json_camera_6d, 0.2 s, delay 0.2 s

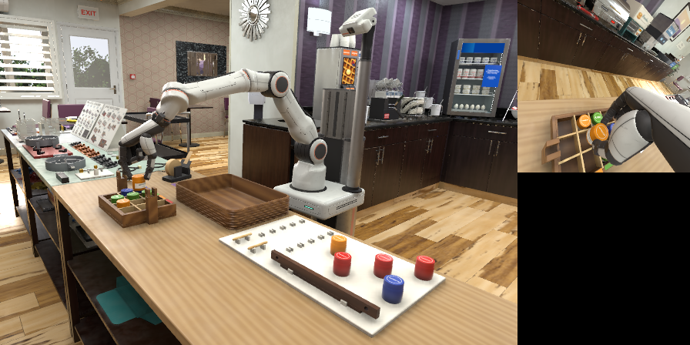R -410 7 1201, -1 97 24, -100 -2 6, 20, tips 22 39 176, 22 96 178, 9 64 89, -15 61 79, -31 59 72. Base. Camera 1248, 3 -97 -25
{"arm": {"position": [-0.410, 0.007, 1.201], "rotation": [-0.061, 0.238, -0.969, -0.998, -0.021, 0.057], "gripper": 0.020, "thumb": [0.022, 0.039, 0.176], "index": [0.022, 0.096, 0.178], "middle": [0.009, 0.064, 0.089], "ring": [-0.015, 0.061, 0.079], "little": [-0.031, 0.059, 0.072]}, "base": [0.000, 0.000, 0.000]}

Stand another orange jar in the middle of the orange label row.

{"arm": {"position": [-0.416, 0.035, 1.211], "rotation": [-0.069, 0.247, -0.966, -0.997, -0.039, 0.061], "gripper": 0.005, "thumb": [0.022, 0.052, 0.173], "index": [0.024, 0.082, 0.175], "middle": [0.009, 0.064, 0.089], "ring": [-0.015, 0.061, 0.079], "little": [-0.030, 0.059, 0.073]}, "base": [0.000, 0.000, 0.000]}
